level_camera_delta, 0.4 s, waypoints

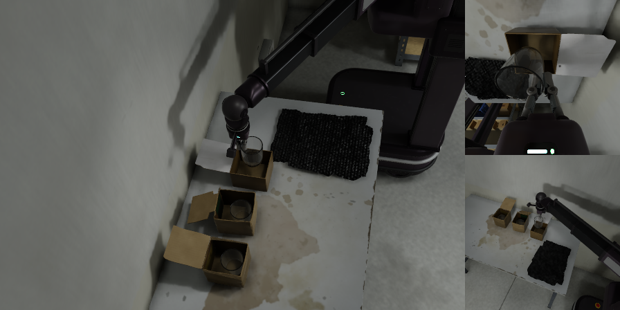R -119 1278 866, 0 100 0, -98 0 18, 4. Camera 2205, -10 83 55, 99 12 0

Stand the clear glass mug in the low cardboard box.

R501563500500500500497
